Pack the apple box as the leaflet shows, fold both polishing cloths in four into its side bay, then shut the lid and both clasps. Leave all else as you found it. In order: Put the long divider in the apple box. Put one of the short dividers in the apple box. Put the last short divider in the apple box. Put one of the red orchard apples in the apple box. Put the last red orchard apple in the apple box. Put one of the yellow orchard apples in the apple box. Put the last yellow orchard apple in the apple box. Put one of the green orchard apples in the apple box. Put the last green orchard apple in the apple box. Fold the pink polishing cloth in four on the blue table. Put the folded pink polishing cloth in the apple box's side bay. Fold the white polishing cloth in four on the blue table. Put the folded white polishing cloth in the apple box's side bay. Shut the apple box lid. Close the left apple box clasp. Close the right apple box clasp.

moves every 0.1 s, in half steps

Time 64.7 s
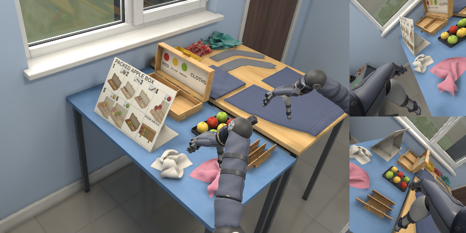C537 R622699543500600500430500571096t515488623i521606624m504606625r487607622l472604602e709692534 L545702470500600500570500429096t515512623i521394624m504394625r487393622l472396602e551694384

hold
E508511
E527536
E551567
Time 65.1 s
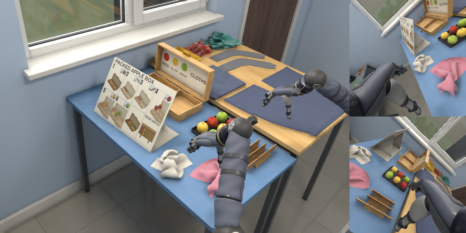C537 R622699543500600500430500571096t515488623i521606624m504606625r487607622l472604602e709692534 L545702470500600500570500429096t515512623i521394624m504394625r487393622l472396602e551694384

E568591
E571594
E556575
hold
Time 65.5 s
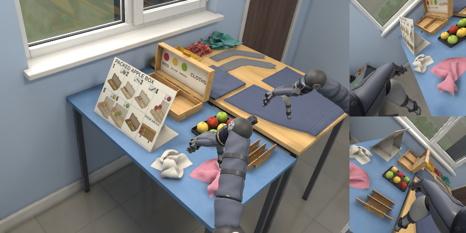C537 R622699543500600500430500571096t515488623i521606624m504606625r487607622l472604602e709692534 L545702470500600500570500429096t515512623i521394624m504394625r487393622l472396602e551694384

hold
hold
hold
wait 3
E506500
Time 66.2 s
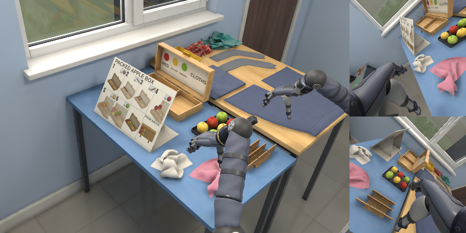C537 R622699543500600500430500571096t515488623i521606624m504606625r487607622l472604602e709692534 L545702470500600500570500429096t515512623i521394624m504394625r487393622l472396602e551694384

E527500
E559500
E594500
E620500
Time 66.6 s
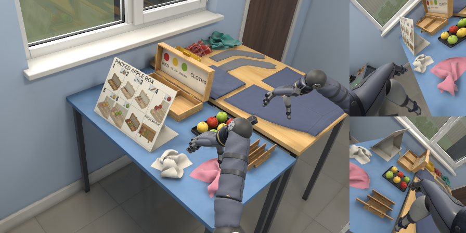C537 R622699543500600500430500571096t515488623i521606624m504606625r487607622l472604602e709692534 L545702470500600500570500429096t515512623i521394624m504394625r487393622l472396602e551694384

E632500
E629500
E610500
E579500
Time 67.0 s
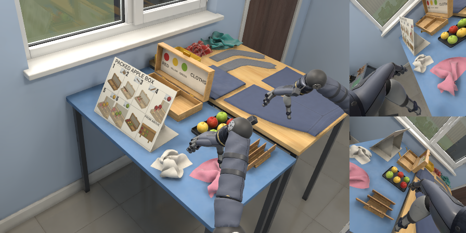C537 R622699543500600500430500571096t515488623i521606624m504606625r487607622l472604602e709692534 L545702470500600500570500429096t515512623i521394624m504394625r487393622l472396602e551694384

hold
hold
hold
hold
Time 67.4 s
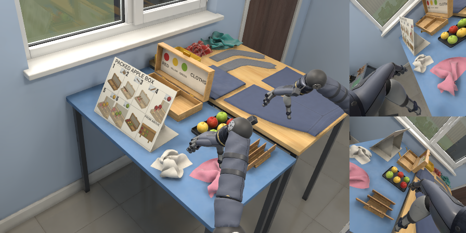C537 R622699543500600500430500571096t515488623i521606624m504606625r487607622l472604602e709692534 L545702470500600500570500429096t515512623i521394624m504394625r487393622l472396602e551694384

hold
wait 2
R500498500 L500498500
R500492500e500492500 L500492500e500492500
R500484500e500484500 L500484500e500484500
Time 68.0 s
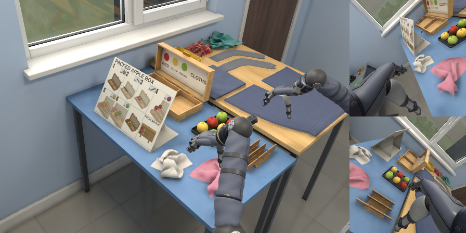C537 R622698543500600500430500571096t515488623i521606624m504606625r487607622l472604602e709691533 L545701470500600500570500429096t515512623i521394624m504394625r487393622l472396602e551693384

R500476498e500476500 L500476500e500476500
R500468498e500468500 L500468498e500468500
R500458500e500460500 L502458500e500460500
R502452500e498454500 L502452500e500454502
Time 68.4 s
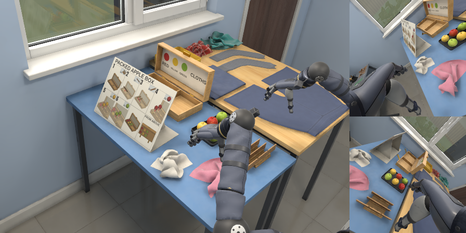C537 R622690543500600500430500571096t515488623i521606624m504606625r487607622l472604602e708685533 L545693470500600500570500429096t515512623i521394624m504394625r487393622l472396602e551686384

R502446500e498452498 L500446500e502450502
R500452500e498456498 L500450498e502456502
R500462500e500462500 L500460498e500462500
R500462500e500462500 L500464500e500462500
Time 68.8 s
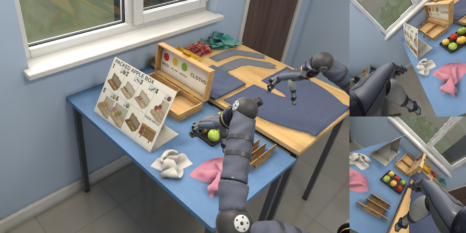C537 R623680543500600500430500571096t515488623i521606624m504606625r487607622l472604602e708675533 L545683470500600500570500429096t515512623i521394624m504394625r487393622l472396602e551677384

R500462500e500462500 L500464500e500462500
R500464500e500464500 L500464500e500464500
R500464500e500464500 L500464500e500464500
R500464500e500464500 L500462500e500464500
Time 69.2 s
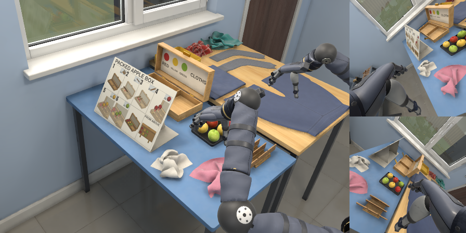C537 R623672543500600500430500571096t515488623i521606624m504606625r487607622l472604602e708667533 L545675470500600500570500429096t515512623i521394624m504394625r487393622l472396602e551669384

R500462500e500462500 L500462500e500462500
R500462498e500462500 L500462500e500462500
R500462498e500462500 L500462500e500462500
R500462500e500462500 L500462500e500462500
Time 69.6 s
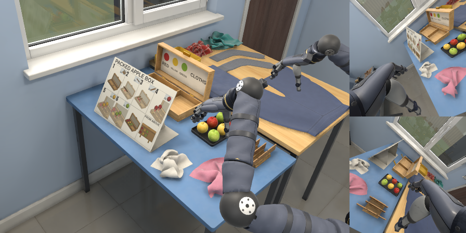C537 R622664543500600500430500571096t515488623i521606624m504606625r487607622l472604602e708659533 L545666470500600500570500429096t515512623i521394624m504394625r487393622l472396602e551661384

R500460500e500462500 L500462500e500462500
R500462500e500462500 L500462498e500462500
R500462500e500462500 L500462498e500462500
R500462500e500462500 L500462500e500462500
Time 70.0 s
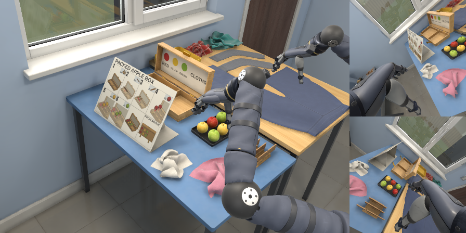C537 R622655543500600500430500571096t515488623i521606624m504606625r487607622l472604602e708650533 L545658470500600500570500429096t515512623i521394624m504394625r487393622l472396602e551652384

R500462500e500462500 L500462500e500462500
R500464500e502464500 L500464500e500464500
R500466500e502464500 L500464500e500464500
R502462500e500464500 L500462500e500464500
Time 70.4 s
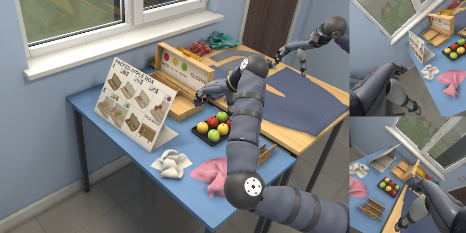C537 R622648543500600500430500571096t515488623i521606624m504606625r487607622l472604602e708642533 L545650470500600500570500429096t515512623i521394624m504394625r487393622l472396602e551644384

R502464500e500464502 L500464500e500464500
R500462498e500462500 L500462500e500462500
R500462498e500462500 L500462500e500462500
R500462500e500462500 L502462498e500462500
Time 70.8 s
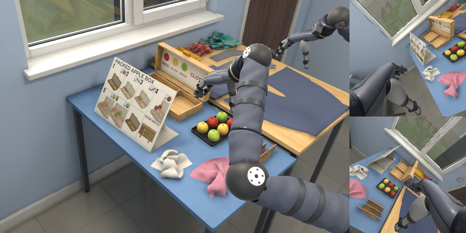C537 R623639543500600500430500571096t515488623i521606624m504606625r487607622l472604602e708634533 L545642470500600500570500429096t515512623i521394624m504394625r487393622l472396602e551636384

R500462500e500462500 L502462498e500462500
R500462500e500462500 L500462500e500462500
R500464500e500464500 L500464500e500462500
R500468500e502466502 L500468500e498466498
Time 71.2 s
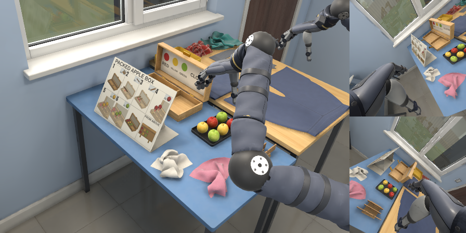C537 R622631543500600500430500571096t515488623i521606624m504606625r487607622l472604602e708626533 L545634470500600500570500429096t515512623i521394624m504394625r487393622l472396602e551628384

R500476500e504470502 L500476500e496470496
R500486500 L500486500
hold
hold
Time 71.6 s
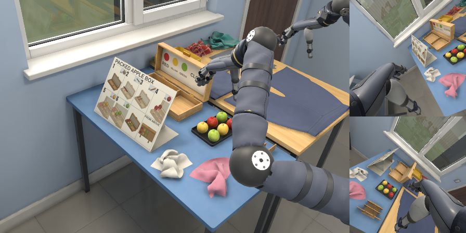C537 R622629543500600500430500571096t515488623i521606624m504606625r487607622l472604602e709622534 L545632470500600500570500429096t515512623i521394624m504394625r487393622l472396602e551624384

hold
hold
hold
E497502
E480512
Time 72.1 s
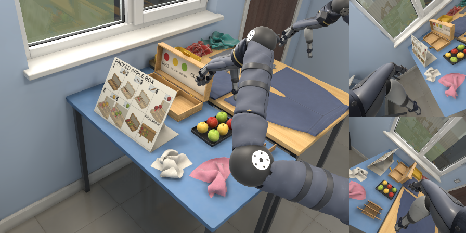C537 R622629543500600500430500571096t515488623i521606624m504606625r487607622l472604602e709622533 L545632470500600500570500429096t515512623i521394624m504394625r487393622l472396602e551624384

E451530
E416551
E387569
E370579
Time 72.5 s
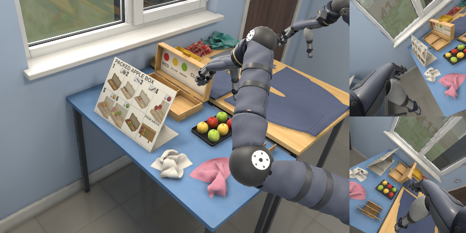C537 R622629543500600500430500571096t515488623i521606624m504606625r487607622l472604602e708622533 L545632470500600500570500429096t515512623i521394624m504394625r487393622l472396602e551624384

E369580
E383572
E411555
E447533
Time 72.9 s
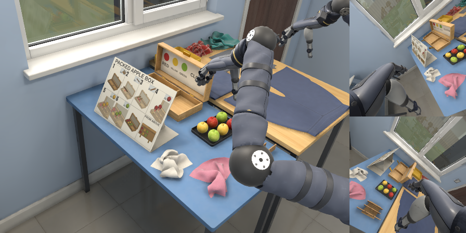C537 R622629543500600500430500571096t515488623i521606624m504606625r487607622l472604602e708622533 L545632470500600500570500429096t515512623i521394624m504394625r487393622l472396602e551624384

hold
hold
hold
hold
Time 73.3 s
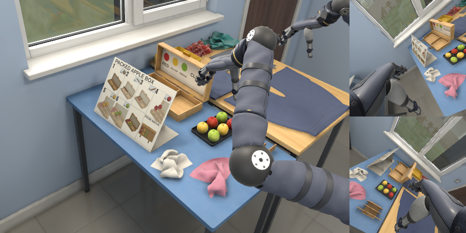C537 R622629543500600500430500571096t515488623i521606624m504606625r487607622l472604602e708622533 L545632470500600500570500429096t515512623i521394624m504394625r487393622l472396602e551624384

hold
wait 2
B500500505
B500500514
B500500524
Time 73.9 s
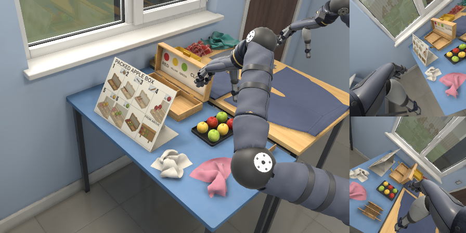C537 R619629542500600500428500569096t515488623i521606624m504606625r487607622l472604602e706622534 L543632467500600500572500431096t515512623i521394624m504394625r487393622l472396602e551624382

L496500496 B500500532
R496498496 B500500540
L499500496 B500500548
B500500556
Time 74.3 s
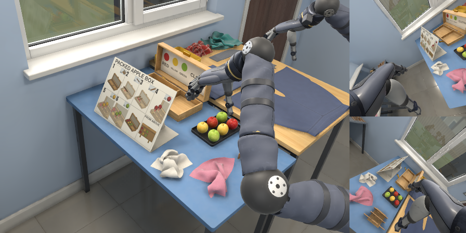C537 R604629534500600500421500561096t515488623i521606624m504606625r487607622l472604602e691622536 L537632451500600500579500439096t515512623i521394624m504394625r487393622l472396602e555624367

B500500562
R499500498 B500500568
B500500573
L500500496 B500500577
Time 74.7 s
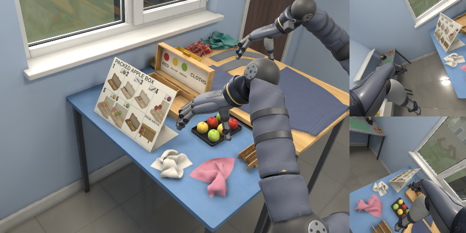C537 R576629512500600500409500542096t515488623i521606624m504606625r487607622l472604602e664622535 L530632417500600500591500458096t515512623i521394624m504394625r487393622l472396602e564624342

R501498497 B500500579
R501498497 B500500581
B500500583
B500500583
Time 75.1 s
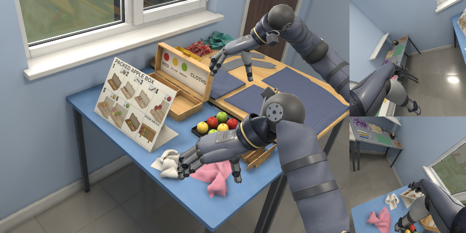C537 R552629483500600500402500518096t515488623i521606624m504606625r487607622l472604602e632622526 L531632379500600500598500482096t515512623i521394624m504394625r487393622l472396602e583624315

L500498500 B500500581
B500500579
B500500576
B500500572
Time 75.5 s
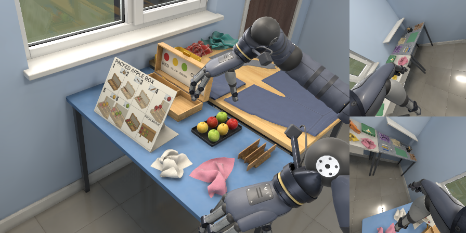C537 R539629454500600500400500498096t515488623i521606624m504606625r487607622l472604602e604622511 L539632348500600500600500503096t515512623i521394624m504394625r487393622l472396602e606624294

B500500567
B500500561
B500500554
L499500504 B500500546
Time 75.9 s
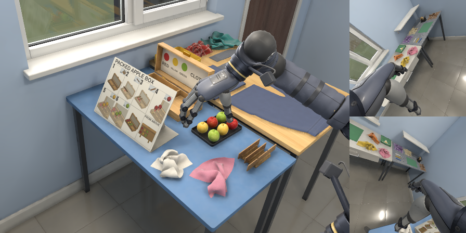C537 R531629424500600500403500477096t515488623i521606624m504606625r487607622l472604602e586622494 L553632320500600500597500523096t515512623i521394624m504394625r487393622l472396602e628624281

R501500504 B500500538
B500500530
B500500522
B500500512
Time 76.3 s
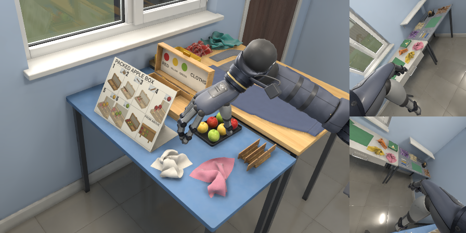C537 R530629412500600500405500469096t515488623i521606624m504606625r487607622l472604602e577622485 L560632309500600500595500531096t515512623i521394624m504394625r487393622l472396602e640624277

R501500504 L499498504 B501500504
B507500500
L499500504 B515500500
B524500500
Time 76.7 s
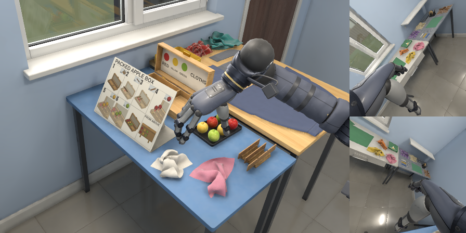C537 R527628411500600500405500469096t515488623i521606624m504606625r487607622l472604602e574622483 L557631309500600500595500531096t515512623i521394624m504394625r487393622l472396602e637624276

B533500500
B541500500
B548500500
B554500501
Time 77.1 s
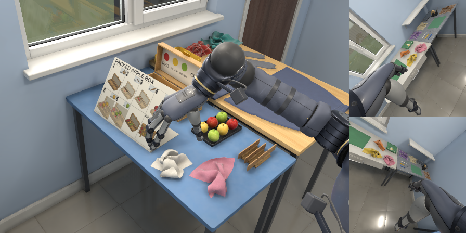C537 R509629404500600500405500469096t515488623i521606624m504606625r487607622l472604602e558622478 L539632302500600500595500531096t515512623i521394624m504394625r487393622l472396602e622624270

B560500501
B564500501
B566500501
B567500501
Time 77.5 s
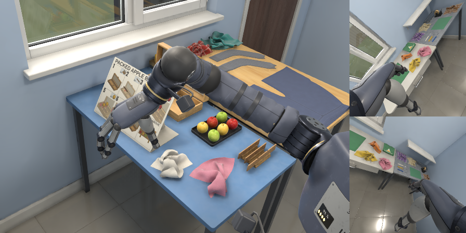C537 R482629395500600500405500469096t515488623i521606624m504606625r487607622l472604602e532622469 L513632293500600500595500531096t515512623i521394624m504394625r487393622l472396602e596624262

R500500500 B568500501
B568500501
B565500501
B561500501
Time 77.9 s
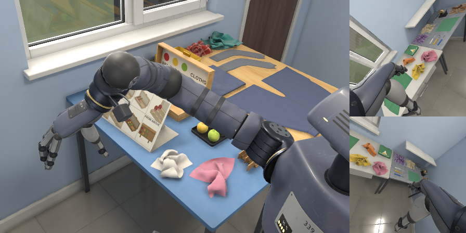C537 R454629386500600500405500468096t515488623i521606624m504606625r487607622l472604602e504622460 L485632284500600500595500532096t515512623i521394624m504394625r487393622l472396602e569624253

B557500501
B552500501
B545500501
B537500501
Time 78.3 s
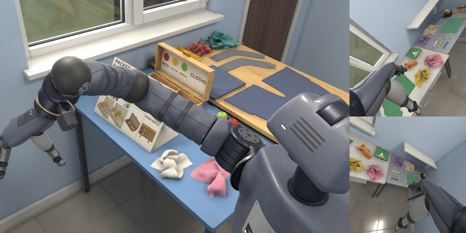C537 R434629378500600500405500468096t515488623i521606624m504606625r487607622l472604602e483622452 L465632277500600500595500532096t515512623i521394624m504394625r487393622l472396602e548624245

B529500500
B520500500
B511500500
B504500499
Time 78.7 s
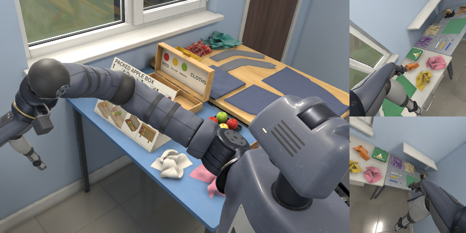C537 R427629376500600500405500468096t515488623i521606624m504606625r487607622l472604602e474622449 L458632274500600500595500532096t515512623i521394624m504394625r487393622l472396602e539624242

B504500495
B507500489
B512500482
B517500476
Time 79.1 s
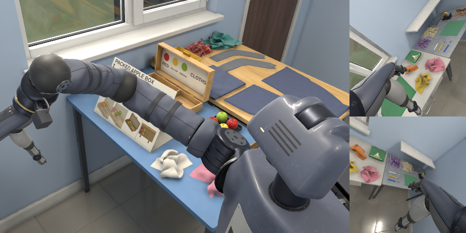C537 R425629381500600500404500472096t515488623i521606624m504606625r487607622l472604602e473622451 L452631278500600500596500528096t515512623i521394624m504394625r487393622l472396602e533624243

R493504502 L493502502 B522500471
B526499465
B529499458
B533499454
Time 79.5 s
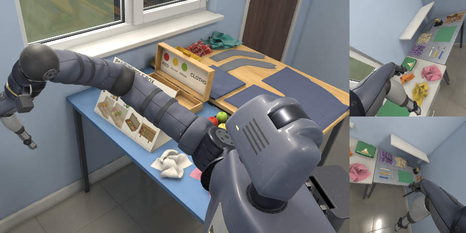C537 R415629395500600500402500482096t515488623i521606624m504606625r487607622l472604602e472622459 L431632290500600500598500518096t515512623i521394624m504394625r487393622l472396602e509624245

R499500504 L497500504 B537498450
B541498444
B544498440
B547497436
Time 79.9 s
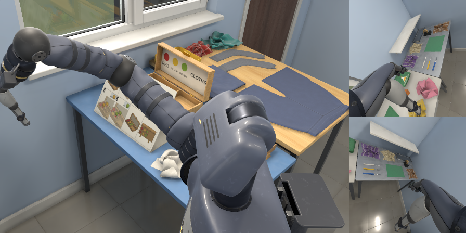C537 R406629415500600500400500497096t515488623i521606624m504606625r487607622l472604602e471622472 L406632308500600500600500503096t515512623i521394624m504394625r487393622l472396602e473624254

B550497431
B553496429
B555496425
L499500504 B557496423
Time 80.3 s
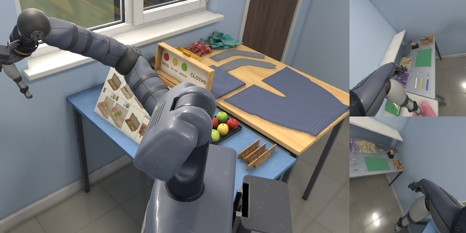C537 R397629451500600500402500522096t515488623i521606624m504606625r487607622l472604602e475622488 L371632348500600500598500478096t515512623i521394624m504394625r487393622l472396602e429624275

R501500504 B559496421
B560495418
B561495416
B562495417
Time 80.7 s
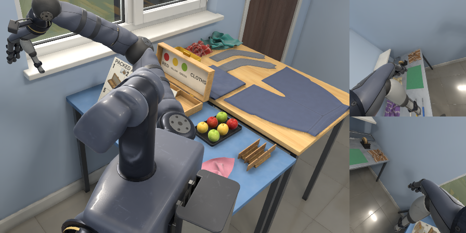C537 R398629488500600500411500545096t515488623i521606624m504606625r487607622l472604602e482622505 L347632395500600500589500455096t515512623i521394624m504394625r487393622l472396602e385624310

B563495416
B563495414
B563494415
R504500502 B562494416
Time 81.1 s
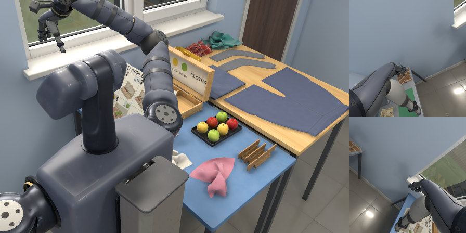C537 R408629526500600500426500567096t515488623i521606624m504606625r487607622l472604602e493622520 L335632449500600500574500433096t515512623i521394624m504394625r487393622l472396602e350624357

B561495418
B560495421
B559495421
B557495423
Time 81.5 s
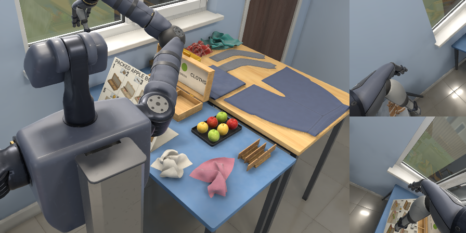C537 R427629558500600500444500583096t515488623i521606624m504606625r487607622l472604602e508622532 L337632502500600500556500417096t515512623i521394624m504394625r487393622l472396602e328624409

B555495426
R503500499 B553496430
B550496434
B547496437
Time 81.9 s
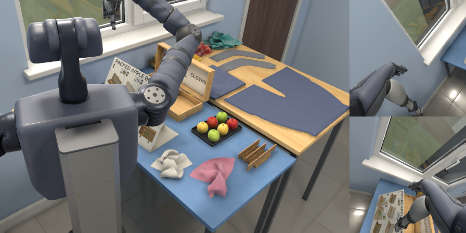C537 R449629582500600500464500593096t515488623i521606624m504606625r487607622l472604602e523622539 L349632546500600500536500407096t515512623i521394624m504394625r487393622l472396602e321624459

B544496441
L501498496 B541497447
B537497453
B533498458
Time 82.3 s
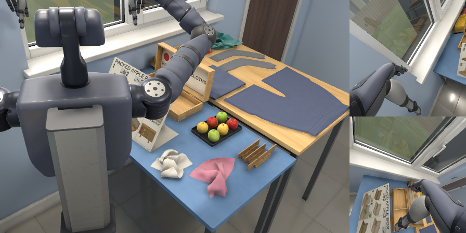C537 R471629597500600500480500598096t515488623i521606624m504606625r487607622l472604602e536622541 L366632578500600500520500402096t515512623i521394624m504394625r487393622l472396602e323624498

R499498496 B529498464
L499498496 B526498470
R498498498 B522499476
B517499483
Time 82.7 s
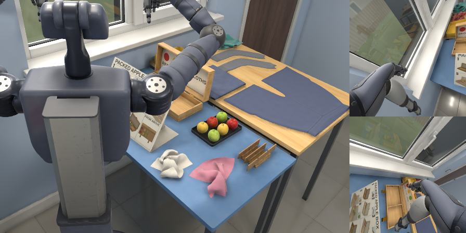C537 R483629604500600500490500599096t515488623i521606624m504606625r487607622l472604602e544622542 L377632596500600500510500401096t515512623i521394624m504394625r487393622l472396602e328624523

R496498498 L495500495 B512499487
B508499491
B504499495
hold
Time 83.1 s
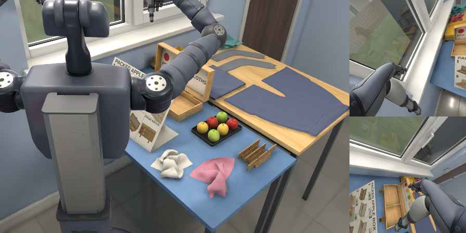C537 R486629606500600500492500600096t515488623i521606624m504606625r487607622l472604602e546622543 L379632600500600500508500400096t515512623i521394624m504394625r487393622l472396602e329624529

hold
B500500500 E495496
E476482
E448461
